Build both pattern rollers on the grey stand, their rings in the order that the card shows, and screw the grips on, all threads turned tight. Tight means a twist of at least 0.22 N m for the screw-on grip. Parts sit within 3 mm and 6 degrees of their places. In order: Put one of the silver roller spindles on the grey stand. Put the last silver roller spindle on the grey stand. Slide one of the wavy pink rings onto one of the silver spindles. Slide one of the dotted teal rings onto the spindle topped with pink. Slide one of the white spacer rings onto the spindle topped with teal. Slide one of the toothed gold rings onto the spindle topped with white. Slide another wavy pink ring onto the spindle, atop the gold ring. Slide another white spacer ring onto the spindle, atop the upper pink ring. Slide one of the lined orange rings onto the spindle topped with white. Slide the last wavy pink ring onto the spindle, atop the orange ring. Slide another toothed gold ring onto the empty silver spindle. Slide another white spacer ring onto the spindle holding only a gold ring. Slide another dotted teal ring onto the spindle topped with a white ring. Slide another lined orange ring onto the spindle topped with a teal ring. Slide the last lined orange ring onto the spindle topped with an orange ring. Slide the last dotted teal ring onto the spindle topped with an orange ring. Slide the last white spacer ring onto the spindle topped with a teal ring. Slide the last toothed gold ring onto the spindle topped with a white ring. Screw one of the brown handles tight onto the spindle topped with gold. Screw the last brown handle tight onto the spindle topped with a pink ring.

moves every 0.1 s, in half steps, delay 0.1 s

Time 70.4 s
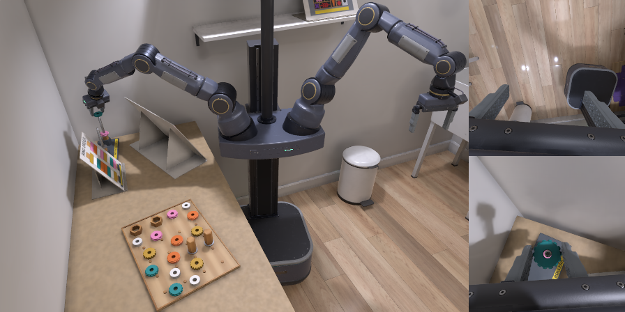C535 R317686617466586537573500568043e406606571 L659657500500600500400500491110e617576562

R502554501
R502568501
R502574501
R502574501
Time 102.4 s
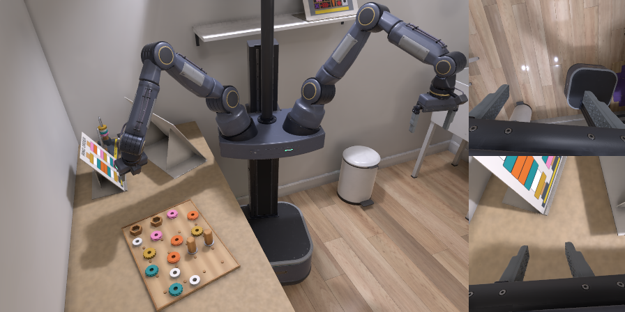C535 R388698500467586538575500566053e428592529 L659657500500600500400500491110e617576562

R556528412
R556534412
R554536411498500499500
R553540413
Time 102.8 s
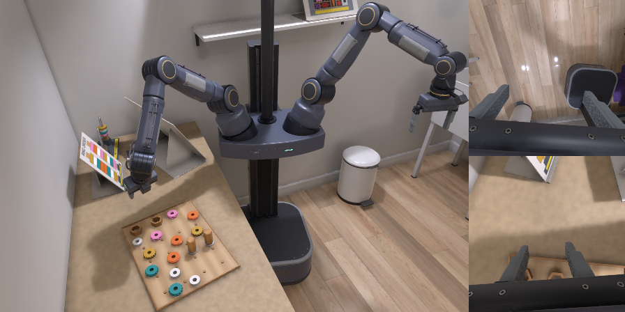C535 R400704481467586538575500566053e431601516 L659657500500600500400500491110e617576562

R551542416
R548546423500502500500
R540546433
R528540456
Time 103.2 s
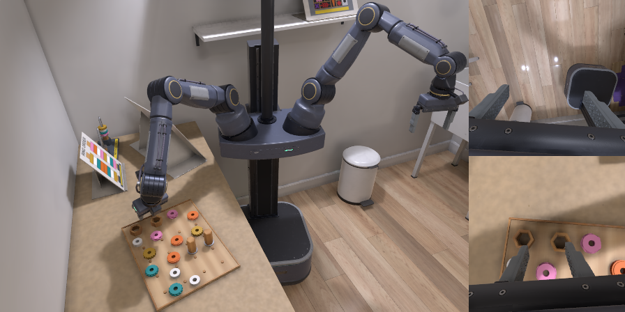C535 R410713463468586538576499565053e436614502 L659657500500600500400500491110e617576562

R515528476
R505514491
R500504500
hold
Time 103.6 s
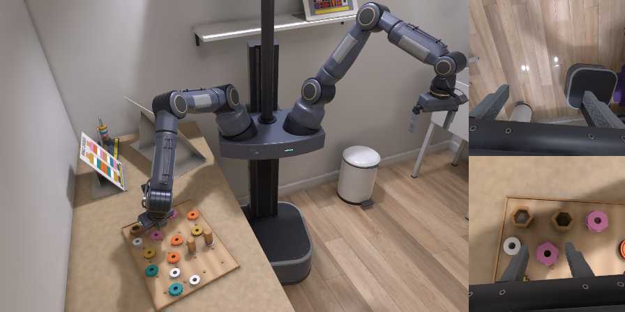C535 R415720456468586539576499565053e439622496 L659657500500600500400500491110e617576562

hold
hold
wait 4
R499508502
R499518502
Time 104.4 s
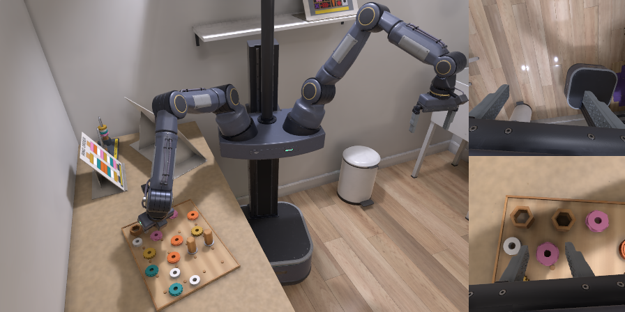C535 R414720456468587538576500565053e439622497 L659657500500600500400500491110e617576562

R499532502e494526494
R499540502
R501538503
R499522502499500502460
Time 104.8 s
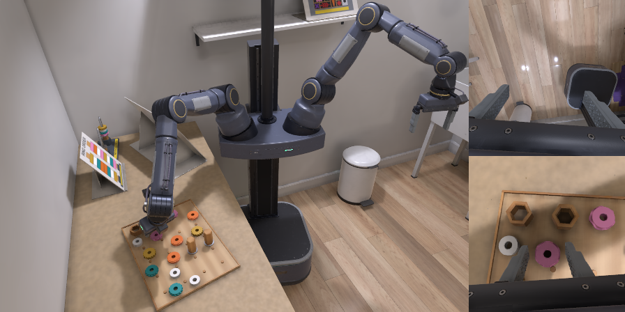C535 R414726456468587538576499565053e438627495 L659657500500600500400500491110e617576562

R499510502497500501460
R499504502498500499460
hold
hold
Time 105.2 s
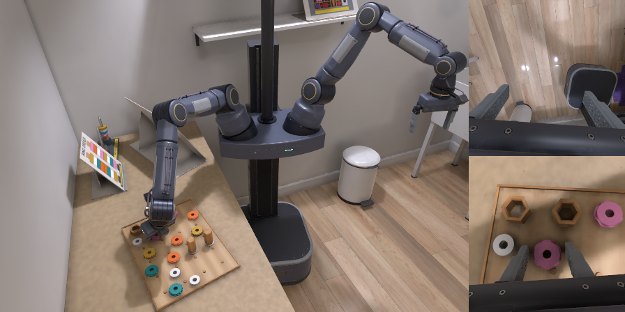C535 R414730456467587538576500565053e438629495 L659657500500600500400500491110e617576562

R502498501500500500460
R502498501500500500490
R501498503500500500490
R499498502500500500490
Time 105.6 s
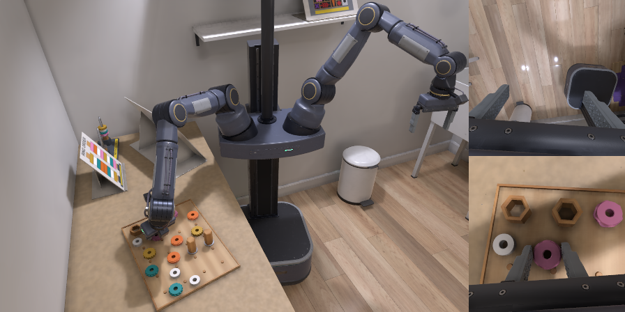C535 R414730456468587538576500565043e438629495 L659657500500600500400500491110e617576562

R499498502
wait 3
R501486503
R500472504
R492458514
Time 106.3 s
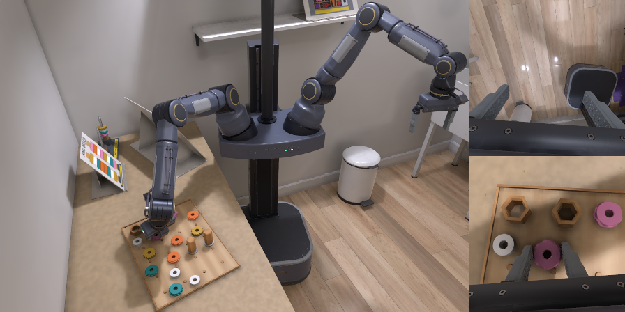C535 R414729456468587538576500565043e438628495 L659657500500600500400500491110e617576562

R483450527
R468444551
R458440570
R452442581
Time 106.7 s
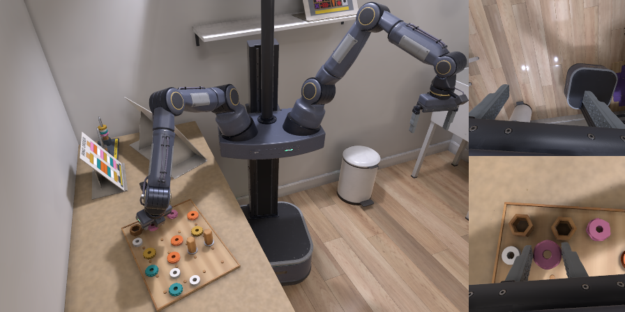C535 R411719462468587538576500565043e435618500 L659657500500600500400500491110e617576562

R451444583502498501500
R450448585
R448450588
R447456590e480450571
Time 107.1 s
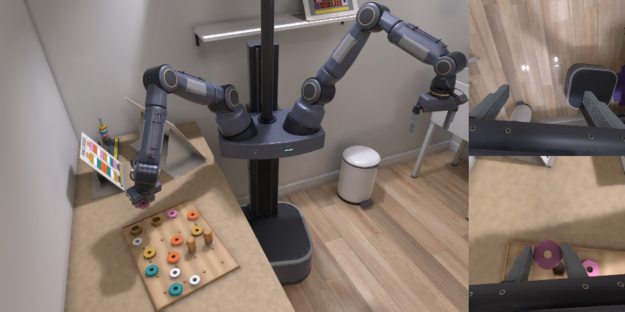C535 R401708479467587538575500566043e431603513 L659657500500600500400500491110e617576562

R447460592
R447466592
R444470592
R444476592
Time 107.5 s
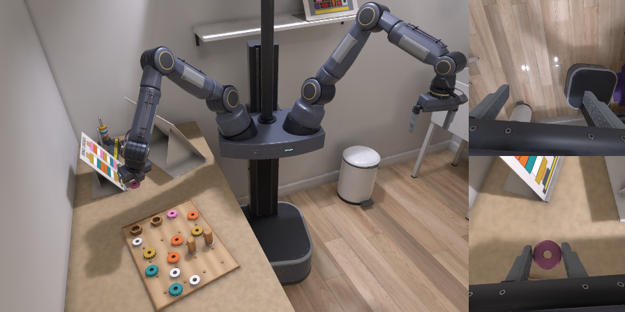C535 R389699498467587538575500566043e428593528 L659657500500600500400500491110e617576562

R442478596500500500500
R444478597
R445478595500498500500
R446478593
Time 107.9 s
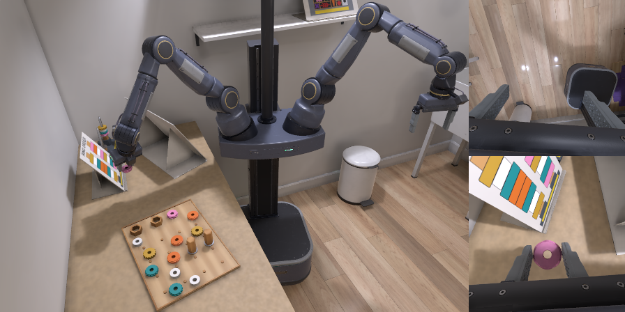C535 R377695517467587538575500566043e428587539 L659657500500600500400500491110e617576562

R446478593
R446478593
R442478596
R442478596
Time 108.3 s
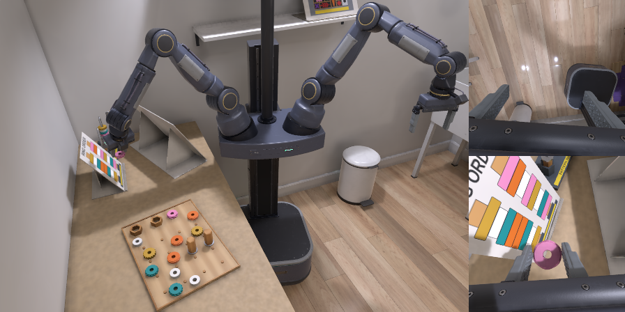C535 R366690536467587537575500567043e429583548 L659657500500600500400500491110e617576562

R445478595
R446478593
R446476593500498500500
R446478593
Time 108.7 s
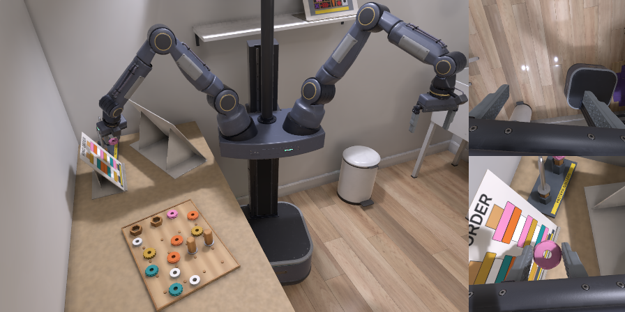C535 R354686556467587537575500567043e428583553 L659657500500600500400500491110e617576562

R445480595
R442482596
R444484597
R445486595
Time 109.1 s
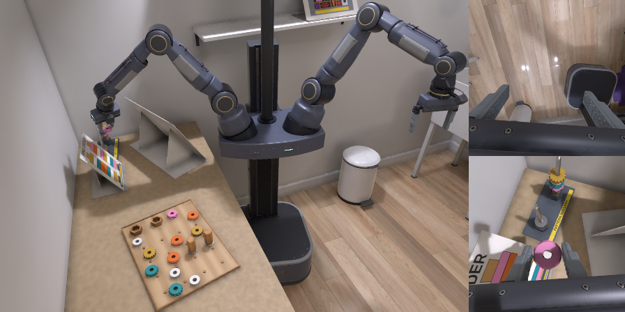C535 R342682576467587537574499567042e424585559 L659657500500600500400500491110e617576562

R447490592e469526540
R450492585
R457496577
R459498569499498502500
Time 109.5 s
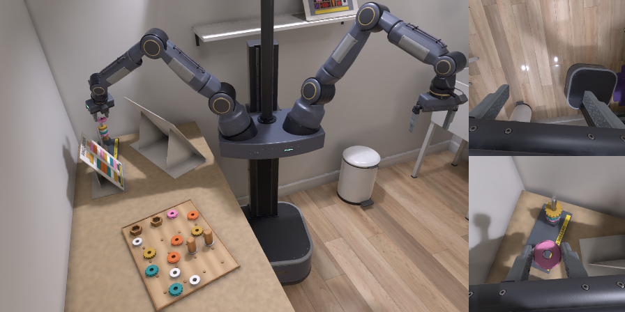C535 R330680595467587537574499567042e417590566 L659657500500600500400500491110e617576562

R462500566
R461504568
R461510570
R470516552
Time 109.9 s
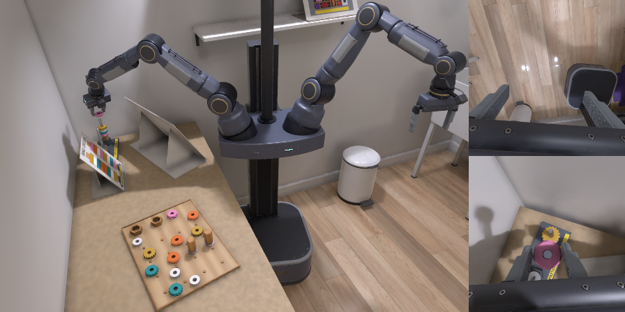C535 R322680609466587536574500568042e411598574 L659657500500600500400500491110e617576562

R483518532
R494510511
R498502504502500501500
hold
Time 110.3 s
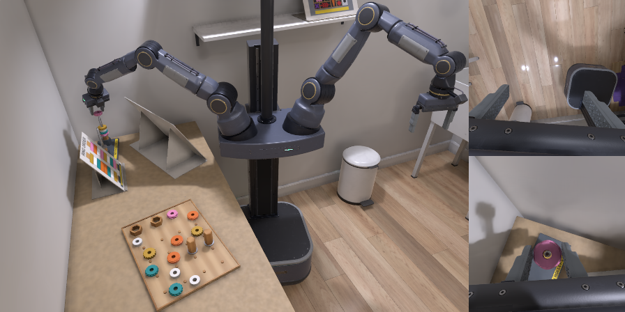C535 R317684617466587536573500568042e408604578 L659657500500600500400500491110e617576562

hold
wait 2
R503498499
R504498497
hold
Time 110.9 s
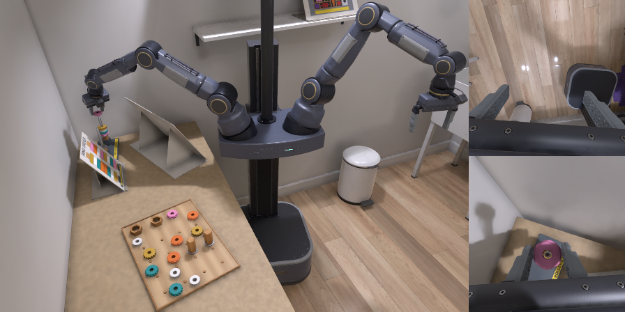C535 R317684617466587537574500568042e408604578 L659657500500600500400500491110e617576562

hold
hold
R499508502
R499520502
R499532502
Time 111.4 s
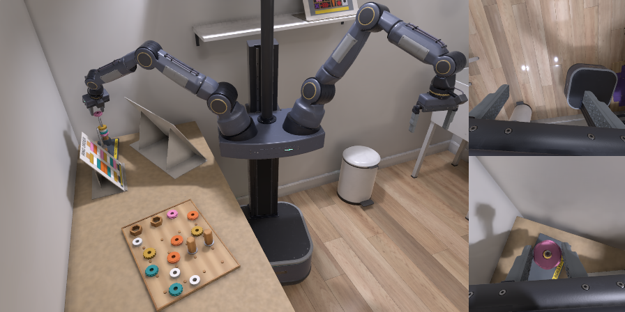C535 R317685617466587537574500568042e407604578 L659657500500600500400500491110e617576562

R500542500
R502552501
R502556501
R502548501
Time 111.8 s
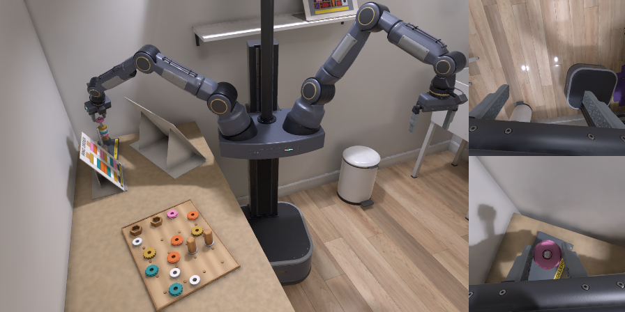C535 R317694617466587537574500568042e405608578 L659657500500600500400500491110e617576562

R502532501500500500513
R502514501
R502506501
hold
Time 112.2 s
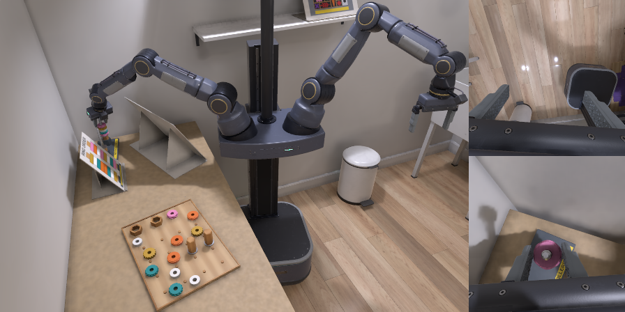C535 R317701617466587537574500568043e403612578 L659657500500600500400500491110e617576562

hold
hold
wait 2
R500486500
R502472496500500500488
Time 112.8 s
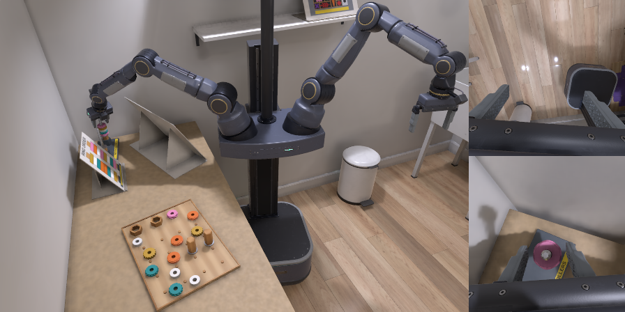C535 R317701617466587537574500568055e403612578 L659657500500600500400500491110e617576562

R512462477
R525456452
R535452430
R542450418
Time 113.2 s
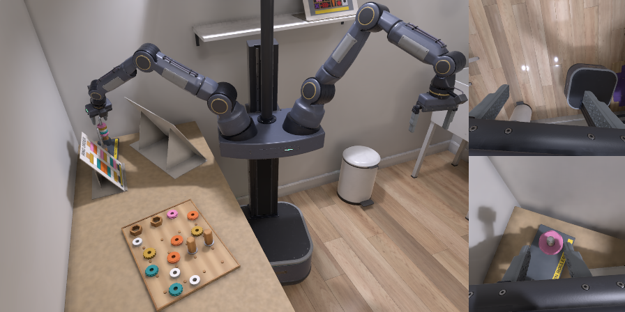C535 R320693610466586537573500568043e406606575 L659657500500600500400500491110e617576562

R545452411
R546454409
R546462409
R548468406
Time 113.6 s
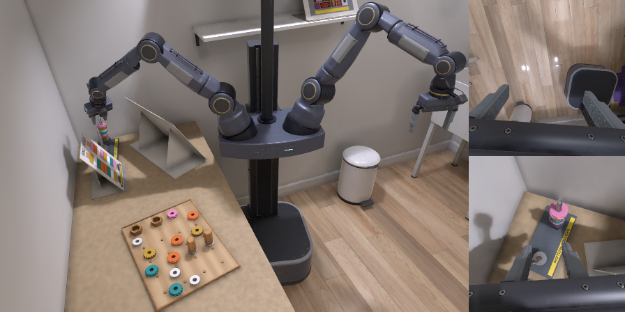C535 R329683591466586537573500568043e415593565 L659657500500600500400500491110e617576562

R548476406
R549482404
R548488401
R548494401
